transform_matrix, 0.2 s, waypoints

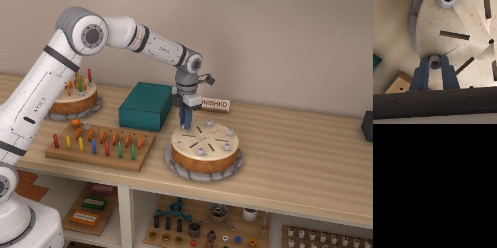R 613 -267 97, -1 0 -100, -55 -83 0, 18. Base. Camera -398 -674 752, 80 32 -52, 39 -92 4
matrix: 0.834 -0.552 -0.007 0.613 -0.552 -0.834 0.002 -0.267 -0.007 0.003 -1.000 0.097; gripper: 0.018
base: 0.000 0.000 0.000

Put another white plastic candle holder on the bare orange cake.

matrix: 0.834 -0.552 -0.007 0.613 -0.552 -0.834 0.003 -0.267 -0.008 0.001 -1.000 0.097; gripper: 0.032
